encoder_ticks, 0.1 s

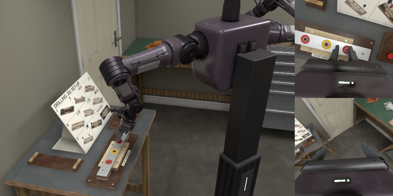R joints 96 128 -61 134 -65 27 -81, 362 -412 516, 71 24 -66, 26 -96 -7, 110. L joints 6 87 -58 119 -32 -49 -22, 296 429 84, 24 35 -91, 82 -58 0, 31. Torso joints 920. Base. Camera -833 950 968, 75 -46 -47, -53 -85 -1
3140,3502,1355,3569,1308,2351,1127,110,2112,3036,1388,3400,1682,1488,1793,31,920,0,0,2048

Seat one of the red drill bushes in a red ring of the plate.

3139,3501,1355,3568,1308,2351,1127,110,2102,3042,1379,3394,1712,1494,1776,31,920,0,0,2048
